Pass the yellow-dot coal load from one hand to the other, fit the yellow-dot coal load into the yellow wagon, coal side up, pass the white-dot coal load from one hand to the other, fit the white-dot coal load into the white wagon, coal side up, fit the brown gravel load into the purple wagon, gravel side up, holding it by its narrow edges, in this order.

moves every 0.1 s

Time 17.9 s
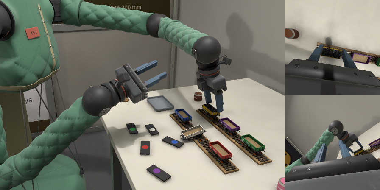C524 R516569448584471547555550433041e374665431 L566610465526596510534500406061e517558582

L499499501503500492500
L499499501503500492500
L499500502502500495500
L499500502
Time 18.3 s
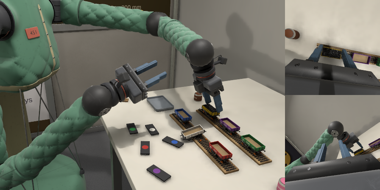C524 R516569448584471547555550433041e374665431 L565610465535593513534500406061e517556581

hold
hold
L499498501
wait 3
L499499502500500500511
hold
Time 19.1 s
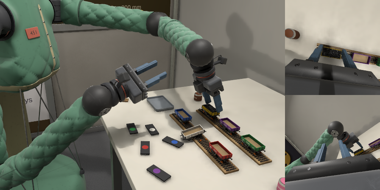C524 R516569448584471547555550433041e374665431 L565610465535593513534500406067e517556581

hold
L500498501
hold
hold
hold
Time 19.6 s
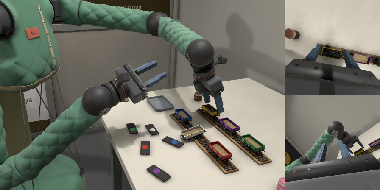C524 R516569448584471547555550433041e374665431 L566610465535593513534500406072e517556581

R497497495500500500503 L497491501
R493495488 L494483499
R489493480 L485474495
R485491473 L473472489
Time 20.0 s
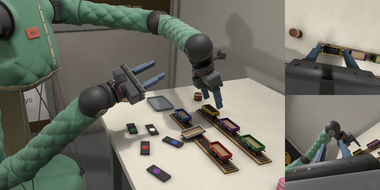C524 R514568445584471547555550433044e371664428 L564606464535593513534500406072e517554581

R482489464 L459475484500501500500e498490483
R479488458 L449480479
R477488454e488492483 L443487476500501501500
R476487452e489491484 L439494474500501501508
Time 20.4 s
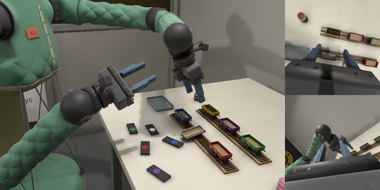C524 R505564426584471547555550433044e365661419 L543596455535593512533500406072e516550575

R476486452e491491484 L440501475499501501500
R476486453e492491484 L440505476499501501500e492494471
R478487457e494492487 L445510477e492492470
R481488463e496493489 L451512480500501501500e491500471
